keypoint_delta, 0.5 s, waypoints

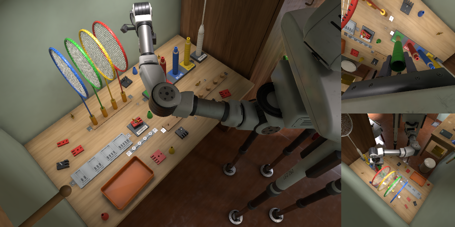R -103 796 788, 0 100 0, -2 0 100, 32. Base. Camera 1092, 0 85 52, 100 0 0

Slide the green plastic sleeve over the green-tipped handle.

R500587500500499505500499495 B500500500
